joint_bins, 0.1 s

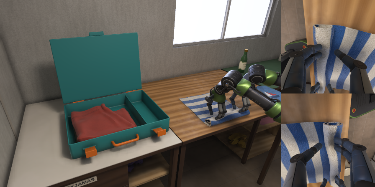R joints -39 35 71 -28 -86 -127, 584 135 40, -10 3 -99, -95 30 10, 30, tips 0 -24 145, 12 23 147, -12 23 146. L joints 10 23 91 16 -81 155, 638 295 41, -7 2 -100, 95 -30 -7, 31, tips 0 25 145, 12 -24 146, -12 -23 147. Torso joints 555. Base. Camera 252 1156 620, 68 -58 -46, -65 -76 -1

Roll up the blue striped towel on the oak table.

127 127 129 124 130 129 63 128 127 128 128 129 128 128 129 128 129 126 129 133 134 127 63 128 128 128 128 128 128 128 128 128 128 128 128 128
